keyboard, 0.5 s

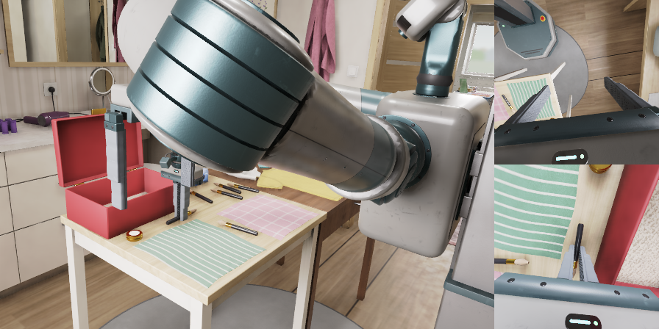R -171 522 1100, 0 100 0, -84 0 54, 12. L -131 231 581, -1 100 0, -60 0 -80, 128. Base. Camera 534, 2 30 95, 100 -7 0

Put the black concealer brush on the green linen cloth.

R> d2 r24 s8 x12
